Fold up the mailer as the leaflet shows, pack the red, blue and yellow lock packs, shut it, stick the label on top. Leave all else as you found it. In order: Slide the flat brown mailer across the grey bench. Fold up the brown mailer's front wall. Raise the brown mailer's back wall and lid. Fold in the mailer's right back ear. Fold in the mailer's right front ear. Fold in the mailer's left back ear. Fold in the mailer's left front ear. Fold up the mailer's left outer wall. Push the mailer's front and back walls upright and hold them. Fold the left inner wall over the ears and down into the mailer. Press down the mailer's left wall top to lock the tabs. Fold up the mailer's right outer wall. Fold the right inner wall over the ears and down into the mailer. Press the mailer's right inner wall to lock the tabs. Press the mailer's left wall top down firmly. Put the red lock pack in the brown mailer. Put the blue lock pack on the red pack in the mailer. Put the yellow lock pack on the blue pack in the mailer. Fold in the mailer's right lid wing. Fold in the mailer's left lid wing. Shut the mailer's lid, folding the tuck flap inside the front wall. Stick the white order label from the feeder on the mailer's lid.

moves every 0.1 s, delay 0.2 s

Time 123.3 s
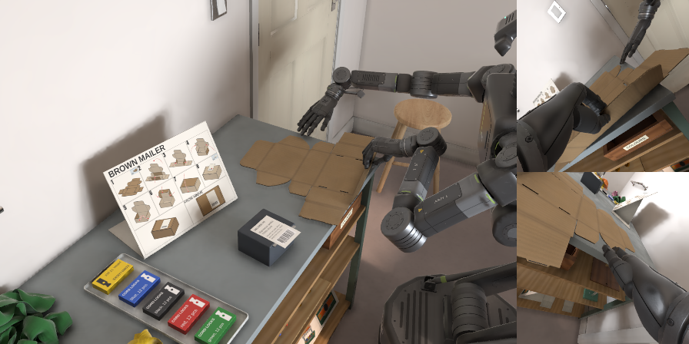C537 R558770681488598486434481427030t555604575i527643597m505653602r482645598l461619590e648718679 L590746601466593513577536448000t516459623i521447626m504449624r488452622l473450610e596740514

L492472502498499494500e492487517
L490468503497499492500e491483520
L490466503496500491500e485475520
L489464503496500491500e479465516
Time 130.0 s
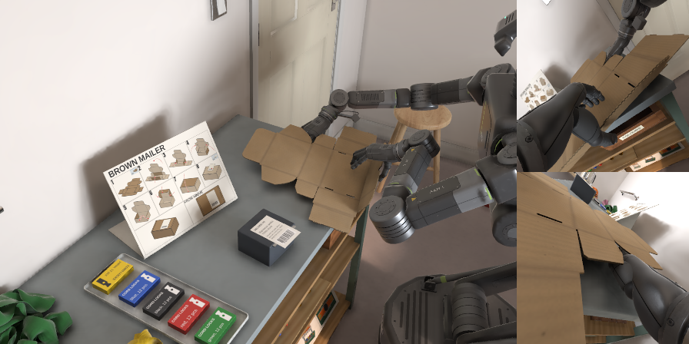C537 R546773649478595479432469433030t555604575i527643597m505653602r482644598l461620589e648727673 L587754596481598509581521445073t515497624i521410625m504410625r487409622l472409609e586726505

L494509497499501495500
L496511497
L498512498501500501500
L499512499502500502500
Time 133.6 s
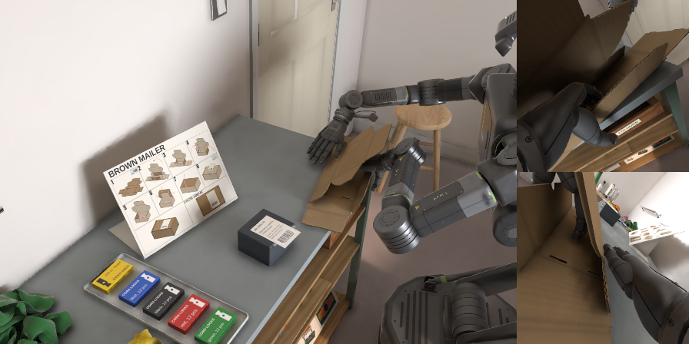C537 R563768630485596477446473420027t553606571i527644596m505653602r482644598l461620589e656726678 L584762595483598511581520444074t515497624i521409625m505407626r487409622l472409609e588729500

R485485513502504500500t510495503 Lm500503501
R481485517502506501500t508495502
R479490518501507501500t504497502
R478496518501507501500
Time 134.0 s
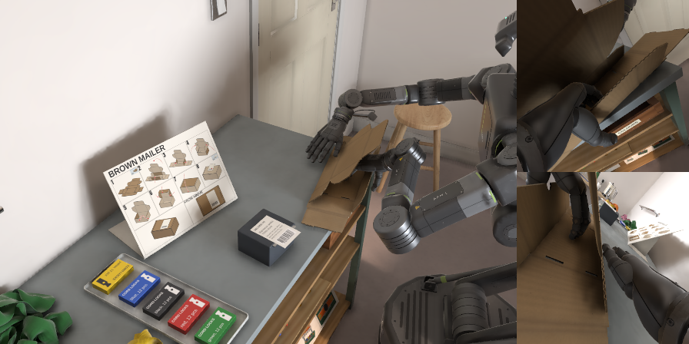C537 R559765633485597479443474422031t560602574i527644596m505653602r482645598l461620589e653724678 L584762595483598511581520444074t515497624i521409625m504408625r487409622l472409609e588729500

R478503518500507500500t500500501 Lm500504501
R483506520500506500500t499501501
R491504524500505500500
R501500532t495503499 Lm500504501
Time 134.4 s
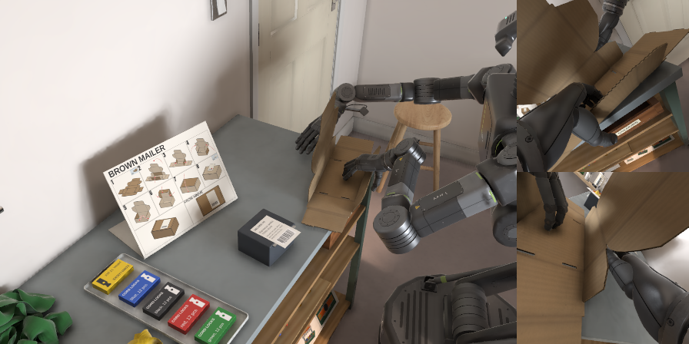C537 R550765641483597480435474428033t562601575i527644596m505653602r482645598l461620588e648724676 L584762595483598511581520444074t515497624i521409625m504408625r487409622l472409609e588729500

R509496542501502501500t495503499
R513494550501502501500l499502497 Lm500505501
R514492551500502500500e512488512
R517487548500500499500 Lm500505502
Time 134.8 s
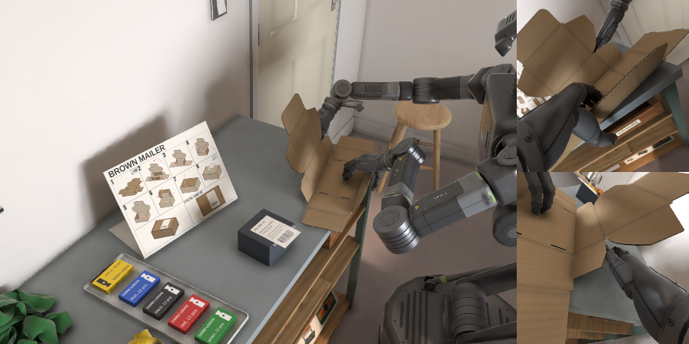C537 R552764657482597482433474431030t557603575i527644596m505653602r482645598l461621588e652722678 L584762595484598511581520444074t515497624i521409625m504408625r487409622l472409609e588729500

R521477541500497500500
R524466532500495500500
R526461527500493500500
R522465520501493499500 Lm501505501
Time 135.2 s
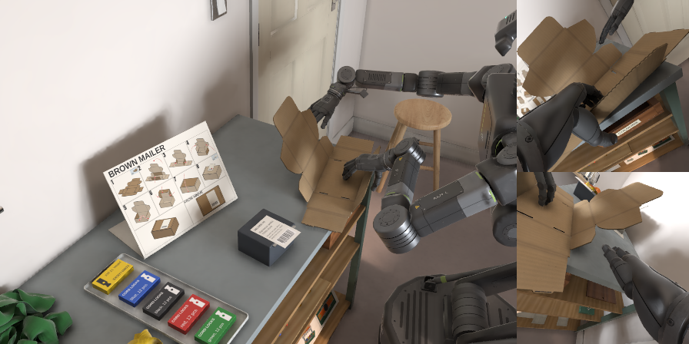C537 R560756673482596481435474429030t556604575i527644596m505653602r482644598l461620589e656716683 L584762595483598511581520444074t515497624i521409625m504408625r487409622l472409609e588729500

R513479511
Lm501506501
hold
Lm500506501
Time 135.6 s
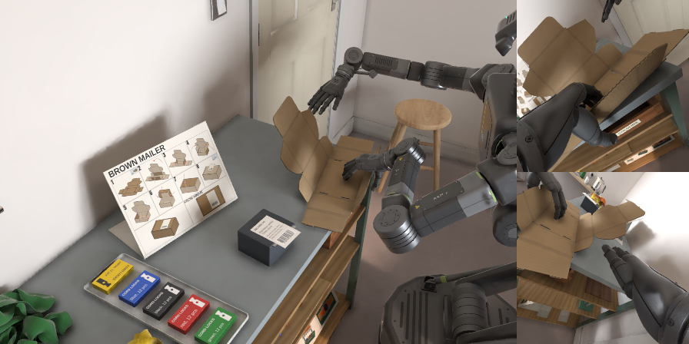C537 R566747679484597480439475425030t556604575i527644596m505653602r482645598l461620589e659712686 L584762595483598511581520444074t515497624i521409625m504408625r487409622l472409609e588729500

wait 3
Lm500506501
R499500499
hold
R500499499
Lm500507501
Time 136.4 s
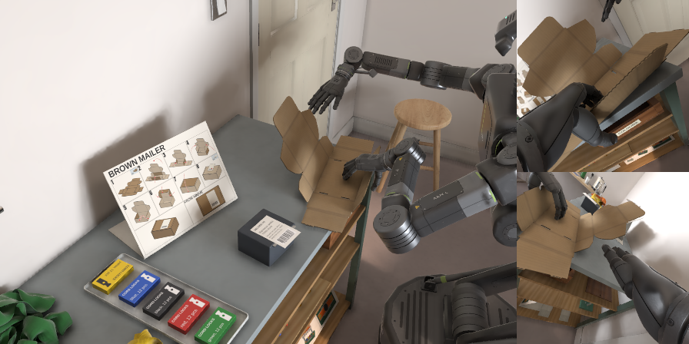C537 R566748679484597480439475425030t556604575i527644596m505653602r482644598l461620589e658712686 L584762595483598511581520444074t515497624i521409625m504409625r487409622l472409609e588729500

Rl500501498
Rt500499502i500496504m500494507r500499501
Rt498492509i501487513m500457524r501477517l500496503
Rt493485515i502480517m500406510r505424519l505462516
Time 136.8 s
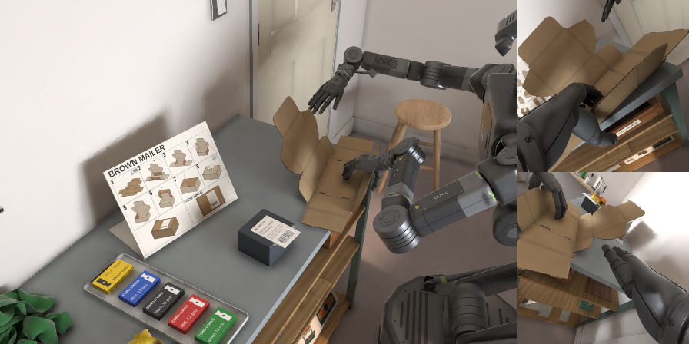C537 R566748679484597480439475425027t556603576i527641599m505649607r482643599l461619590e658712686 L584762595483598511581520444074t515497624i521409625m504409625r487409622l472409609e588729500

Rt484480516i502477517m501398462r507398481l513426499 Lm501507501
Rt481484510i502484510m501436442r506424444l516427463
R500499499t485491504i501491505r503470448l504459450
Rt493497499i500492504l505492469
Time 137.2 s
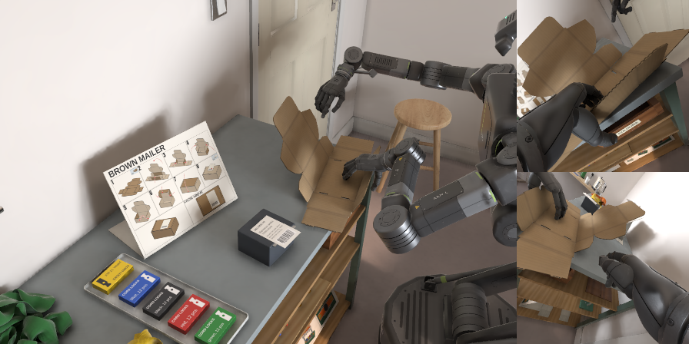C537 R566748679484597480439475425000t537583594i529617618m505539575r490537574l473537576e658712686 L583762595483598511581520444074t515497624i521409625m504409625r487409622l472409609e588729500

Rt498497501m500500494r500500494l504501492
R500501497t500497503m500501495r500501495l502502496
R498512484499496501500t500497502
R496525469498492502500
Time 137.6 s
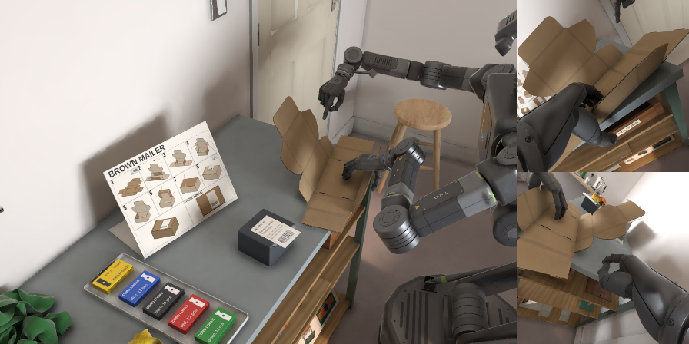C537 R566748679484597480439475425000t533580594i529610621m505539565r490537561l478537557e658712686 L583762595483598511581520444074t515497624i521409625m504409625r487409622l472409609e588729500

R493532456497490502500l500500499
R491529454498492501500e490516489 Lm500508500
R498515459501497500500
R508500468503502498500
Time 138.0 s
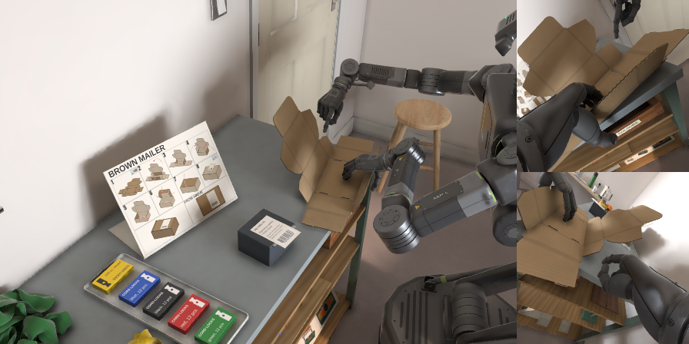C537 R563760662485596476449471419000t533578595i529610621m505540564r490538559l478538554e655719682 L583762595483598511581520444073t515497624i521409625m504409625r487409622l472409609e588729500

R518488478505506497500
R522485483505507496500 Lm500507501
R522484483506508496500
R520484480506509495500
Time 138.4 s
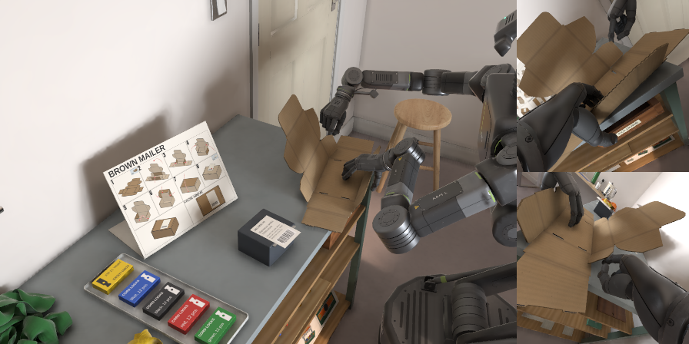C537 R569756654488598483441479422000t533578595i529609622m505540564r490538559l478538554e662717685 L583762595483598511581520444073t515497624i521409625m504409625r487409622l472409609e588729500

R517486477506510495500
R514488474505510495500
R510492472504511496500 Lm500508501
R507495470502511497500i501501499
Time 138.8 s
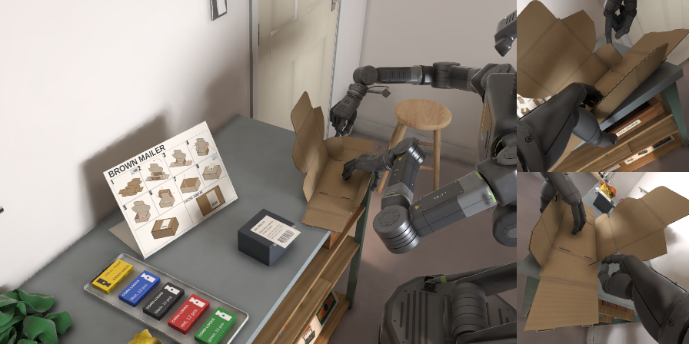C537 R576752646492599492430489429000t533578595i528609622m505540564r490538559l478538554e668712689 L583762595484598511581520444073t515497624i521409625m504409625r487409622l472409609e588729500

R502500470501512499500
R497504470500512500500i501502499 Lm500508502
R492507472500512500500
R488510474500512500500
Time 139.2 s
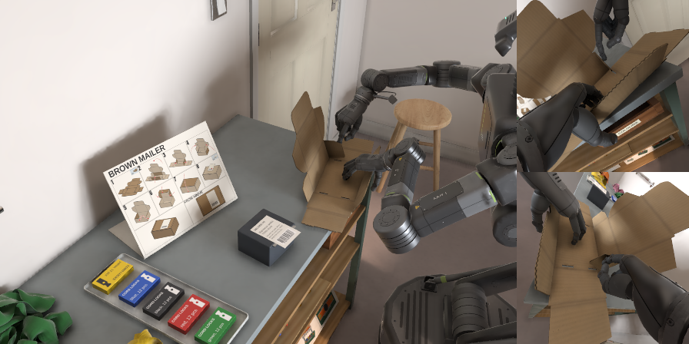C537 R576752635493600495420491441000t533578595i529609621m505540564r490538559l478538554e667713688 L584762595483598511581520444074t515497624i521409625m504409625r487409622l472409609e588729500

R483512479500512500500i501502499 Lm500508501
R482513484500511500500
R494504496500503500500 Lm500508500
R510492508500494500500
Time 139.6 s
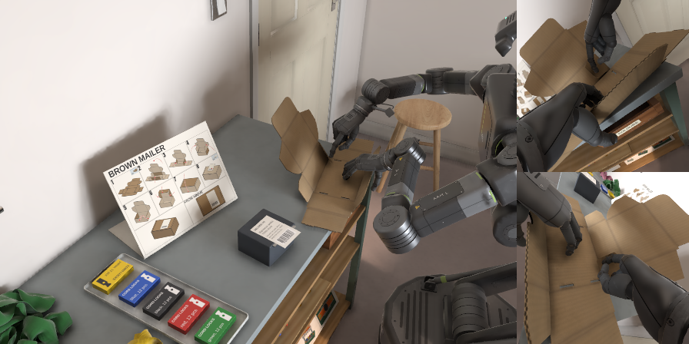C537 R571756628492600496412491453000t533578595i529610621m505540564r490538559l478538554e660719684 L584762595483598511580520444073t515497624i521409625m504409626r487409622l472409609e588729500

R519484520501488500500
R517485526500486500500i500500501
R511489530500485500500
R507492532500486500500i499499501
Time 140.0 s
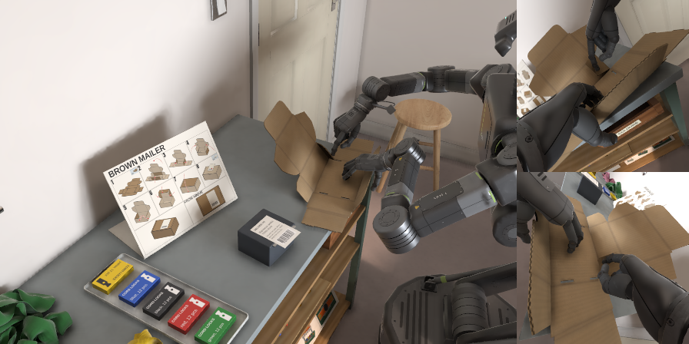C537 R576753634493600495418492443000t533578595i530611621m505540564r490538559l478538554e666714688 L583762595483598511580520444073t515497624i521409625m504409625r487409622l472409609e588729500

R512494527501490499500
R522495521502496497500
R537496513503502496500e532477511
R549497507504506495500
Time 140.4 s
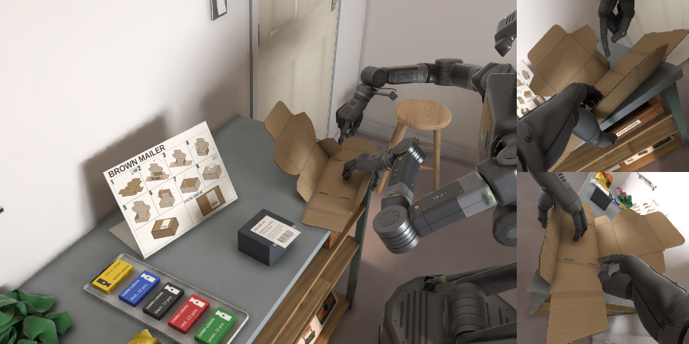C537 R581750645495600495427493432000t533578595i529610622m505540564r490538559l478538554e672709691 L583762595483598511580520444073t515497624i521409625m504409625r487409622l472409609e588729500

R556498502503507496500 Lm501508501
R556499499502506497500
R556501497501505498500
R553502496500504499500
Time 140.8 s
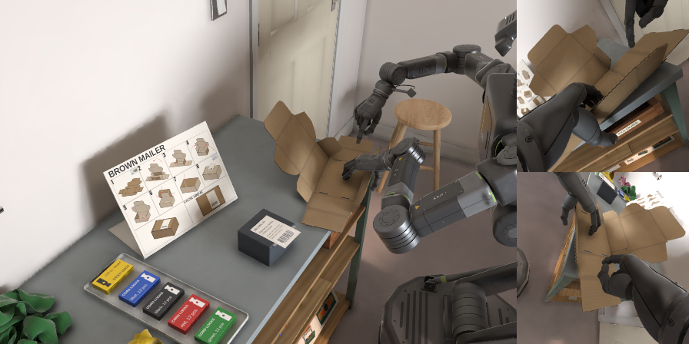C537 R601750647499600500421499438000t533578595i529610622m505540564r490538559l478538554e690696694 L583762595483598511581520444073t515497624i521409625m504409625r487409622l472409609e588729500

R537502497
R517501498 Lm500508500
hold
Lm500509500
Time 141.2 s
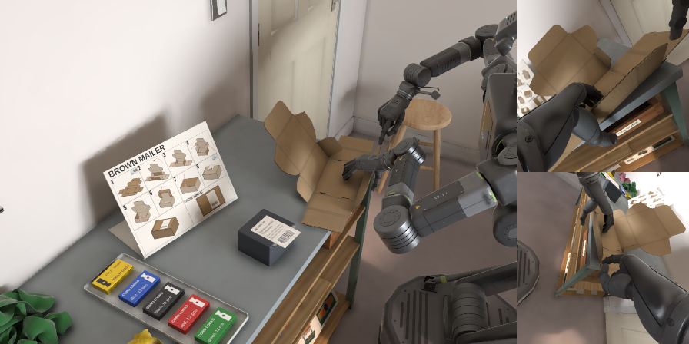C537 R616751646499600500419499441000t533578595i529610622m505540564r490538559l478538554e702682693 L584762595483598511581520444074t515497624i521409625m504408625r487409622l472409609e588729500

hold
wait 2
R499499500
hold
Lm500509501
